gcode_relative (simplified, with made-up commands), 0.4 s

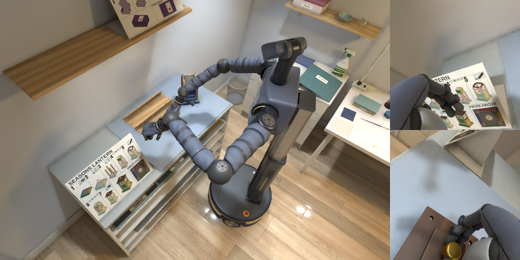R 604 -41 68, 0 -1 -100, 39 92 -1, 18, tips 15 29 124, 24 62 126, 7 62 125, -9 40 58, -21 40 53. L 560 350 404, 0 0 -100, -100 -5 0, 25, tips 15 -27 125, 24 -66 126, 6 -67 125, -10 -40 66, -22 -39 60. Base. Camera 183 984 1415, 15 -59 -79, -95 -31 4

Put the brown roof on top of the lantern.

T1 G91 G1 X-0.8 Y-37.2 Z86.9 A-0.1 B0.1 C-4.8 S3.6
T1 M100 (ring) -0.9 0.7 -0.7
T1 M100 (little) -0.4 0.9 -0.9
T2 G91 G1 X0.0 Y0.0 Z0.0 A0.0 B0.0 C0.0 S24.5
